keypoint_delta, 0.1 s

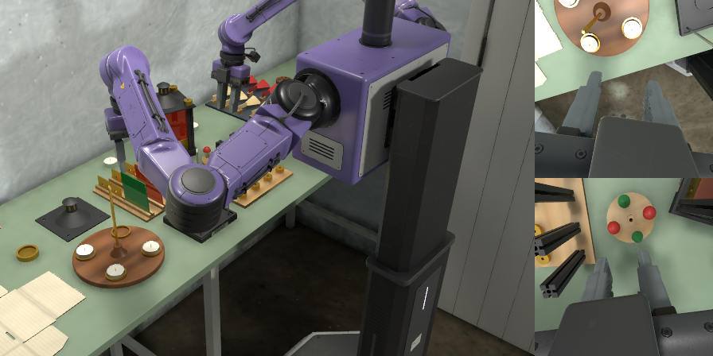R -95 813 1587, -11 98 -14, -85 -1 53, 30. L -262 715 1135, 0 100 0, 93 0 37, 46. Base. Camera 986, 1 55 83, 100 -2 0

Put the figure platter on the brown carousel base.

R520498502467482430431482510 L500500500 B500500500
